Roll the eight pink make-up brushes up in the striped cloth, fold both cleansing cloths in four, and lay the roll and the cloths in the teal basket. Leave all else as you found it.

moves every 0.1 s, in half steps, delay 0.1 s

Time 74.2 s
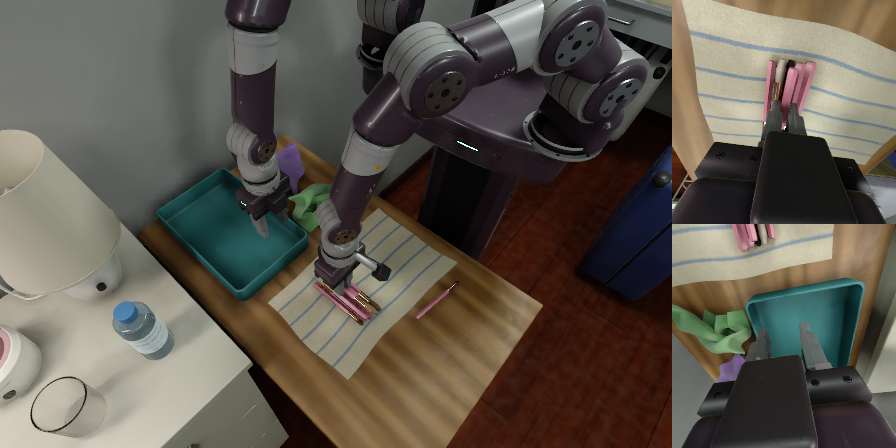C553 R464669376500600499432499426043e481547396 L499691350500600500568500573020e527570361

hold
hold
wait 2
L502482501
L504466500499498502500
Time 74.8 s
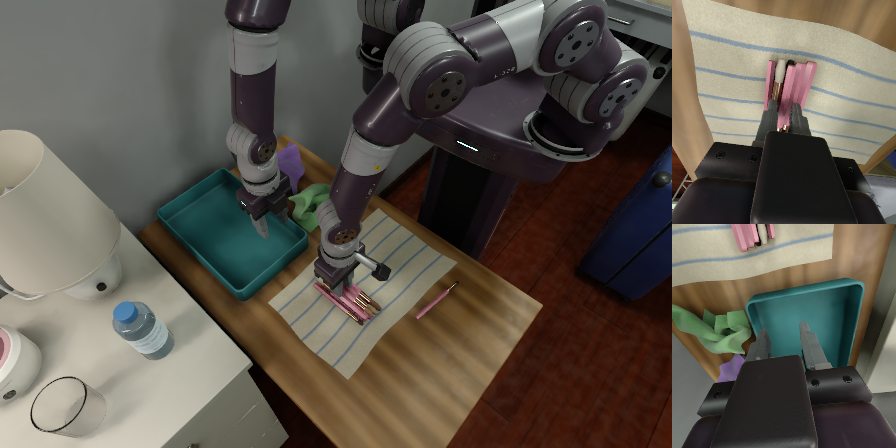C553 R463669376500600499432500426043e481547396 L499690350500600500568500573020e528569361

L516458499500488500500
L528458498500478500500
L534472495500472500500
L540488496500468500500
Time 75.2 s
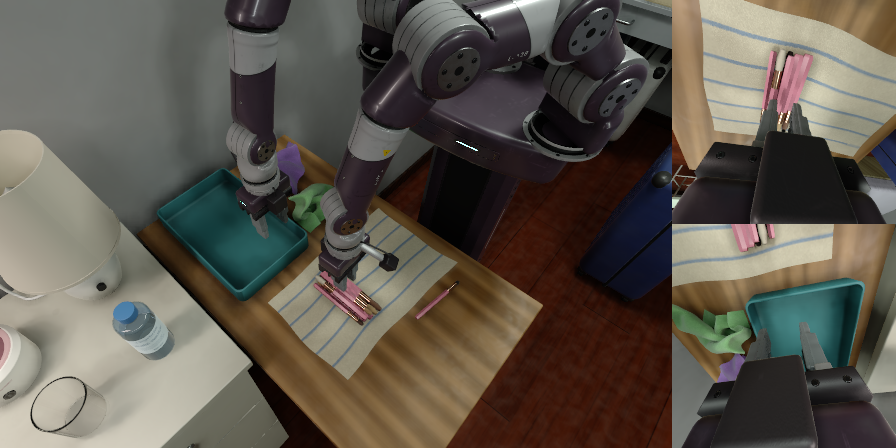C553 R463669376500600499432500426043e481547396 L503682350499600500560501580020e531560361

L543496495501466498500
L541496494501466498503
L540496496498466499500
L542496497498466499500
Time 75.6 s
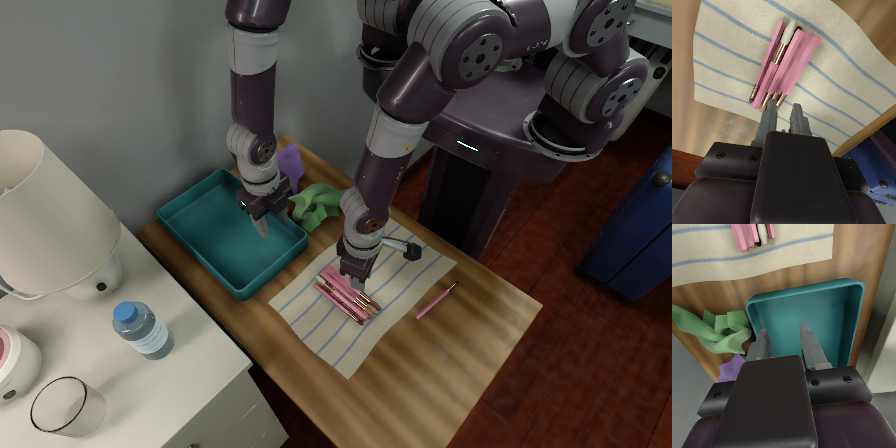C553 R463669376500600499432500426043e481547396 L511681349500600500537500593023e535558359

L542498497500466500500
L541498494500466500500
L543498495501466498500
L540496496500466500500
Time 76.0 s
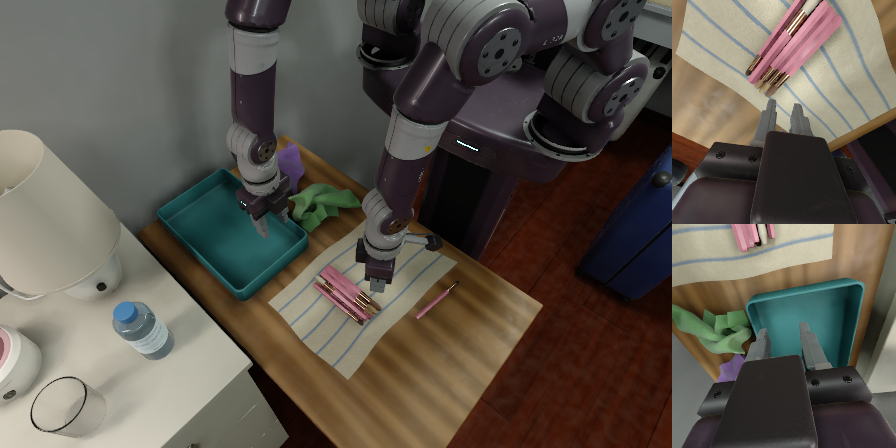C553 R464669376500600499432500426043e481547396 L520681348500600500512500599023e538556356

L540496496500466500500
L540496496500468500500
L540498496498468499500
L542498497498466499503
